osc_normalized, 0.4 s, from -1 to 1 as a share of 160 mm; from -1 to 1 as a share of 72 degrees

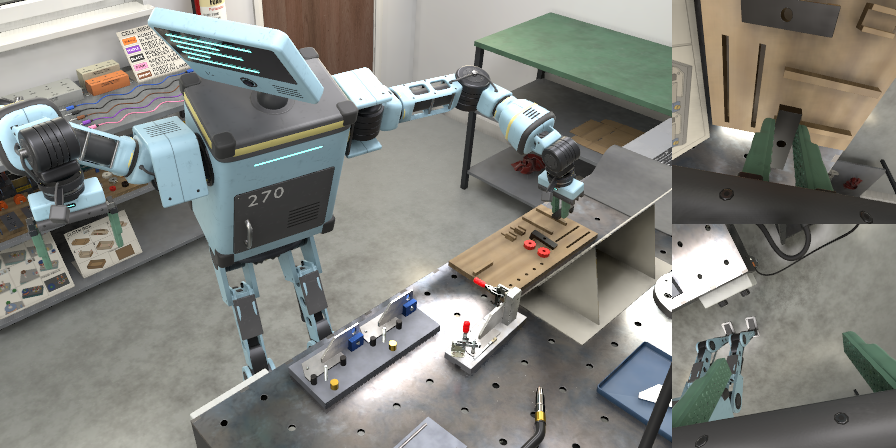R 337 -481 426, 0 0 -100, 0 -100 0, 110. L 322 720 73, -4 27 -96, -98 -18 -1, 19. Base. Camera 1329 -505 1125, -71 37 -59, 48 88 -2

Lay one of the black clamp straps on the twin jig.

[0.000, 0.000, 0.000, 0.000, 0.000, 0.000, -1.00, 0.092, -0.428, 0.137, -0.023, -0.019, 0.130, 1.00, 0.000, 0.000, 0.000]
